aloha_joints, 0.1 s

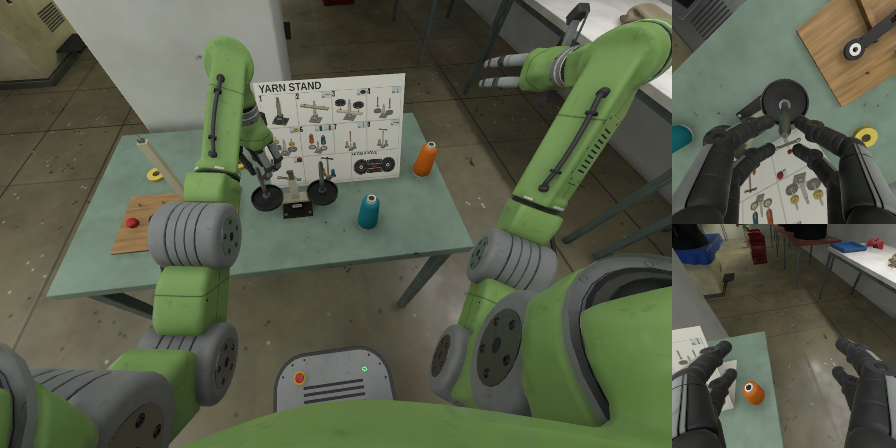R joints 35 4 85 52 51 -102 108, 622 -471 347, 83 -17 -53, -21 -98 -1, 116, tips 18 -66 147, 18 66 147, -18 66 146, -18 -66 147. L joints -8 26 78 10 63 -151 -56, 597 120 162, -1 0 -100, 61 80 -1, 20, tips 19 18 146, 18 -18 147, -18 -18 147, -18 18 147. Torso joints 579. Base. Camera 103 -10 651, 53 -6 -85, -12 -99 0
[-0.148, 0.452, 1.356, 0.167, 1.092, -2.632, -0.984, 0.16, 0.019, 0.018, 0.146, 0.018, -0.018, 0.147, -0.018, -0.018, 0.147, -0.018, 0.018, 0.147, 0.607, 0.069, 1.480, 0.906, 0.895, -1.789, 1.885, 0.92, 0.018, -0.066, 0.147, 0.018, 0.066, 0.147, -0.018, 0.066, 0.146, -0.018, -0.066, 0.147, 0.579, 0.000, 0.000, 0.000]

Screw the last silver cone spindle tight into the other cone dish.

[-0.129, 0.465, 1.347, 0.160, 1.089, -2.621, -0.511, 0.16, 0.019, 0.017, 0.147, 0.018, -0.018, 0.147, -0.018, -0.017, 0.146, -0.018, 0.018, 0.147, 0.607, 0.071, 1.481, 0.904, 0.896, -1.790, 1.885, 0.92, 0.018, -0.066, 0.147, 0.018, 0.066, 0.147, -0.018, 0.065, 0.147, -0.018, -0.065, 0.147, 0.578, 0.000, 0.000, 0.000]
